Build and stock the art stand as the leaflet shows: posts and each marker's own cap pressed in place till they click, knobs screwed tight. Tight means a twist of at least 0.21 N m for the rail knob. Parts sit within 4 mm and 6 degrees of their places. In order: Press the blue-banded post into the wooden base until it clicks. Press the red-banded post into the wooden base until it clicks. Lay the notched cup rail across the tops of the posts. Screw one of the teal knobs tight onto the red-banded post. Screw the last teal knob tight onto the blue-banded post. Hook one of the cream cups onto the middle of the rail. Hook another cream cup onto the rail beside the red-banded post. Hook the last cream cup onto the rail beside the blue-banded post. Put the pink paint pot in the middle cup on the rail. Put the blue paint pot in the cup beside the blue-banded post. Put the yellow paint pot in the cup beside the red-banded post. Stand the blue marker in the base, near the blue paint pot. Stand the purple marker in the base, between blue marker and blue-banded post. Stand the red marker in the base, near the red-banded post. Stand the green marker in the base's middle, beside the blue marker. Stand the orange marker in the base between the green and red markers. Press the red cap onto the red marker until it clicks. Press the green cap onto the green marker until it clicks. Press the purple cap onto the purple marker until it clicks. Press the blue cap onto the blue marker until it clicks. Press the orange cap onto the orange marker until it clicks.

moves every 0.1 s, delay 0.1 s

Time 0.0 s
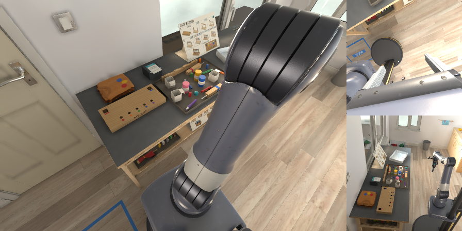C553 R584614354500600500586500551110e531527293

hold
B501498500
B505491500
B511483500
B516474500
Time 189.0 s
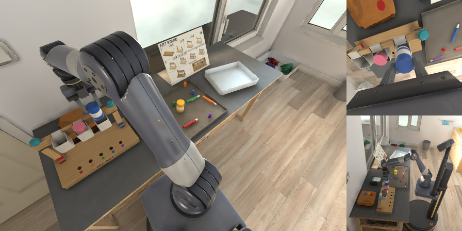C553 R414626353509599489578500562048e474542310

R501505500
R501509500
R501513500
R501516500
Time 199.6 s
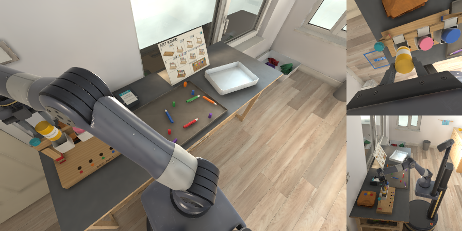C553 R379623325510599489578499562048e454555301

R501508500
hold
hold
hold
hold
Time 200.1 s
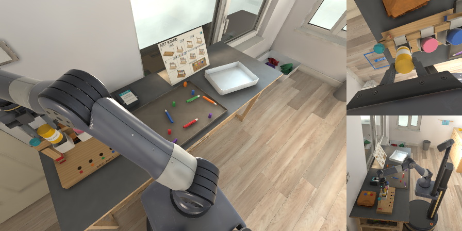C553 R379626325509599489578500562048e453556301

hold
R502498500
R503498500
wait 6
R501500501
R501502501
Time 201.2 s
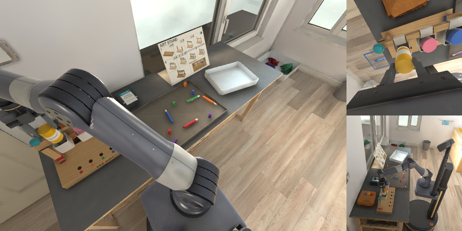C553 R379626325509599489578500562048e453556301

R501505501
R501509500
R501513500
R501516500
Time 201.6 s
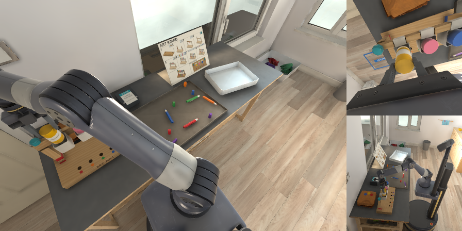C553 R379629325509599489578500562048e452556301

R502518500
R502518500
R501517500
R501514499
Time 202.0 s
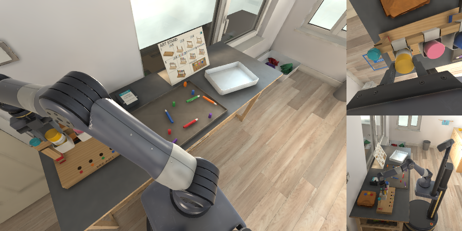C553 R379637325509599489578500562048e451558302

R502510499
R502507500
R501505500
R501503500
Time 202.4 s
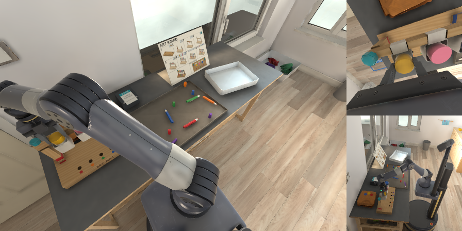C553 R379642325509599489578500562048e450559302

hold
hold
R501500499500500500510
hold
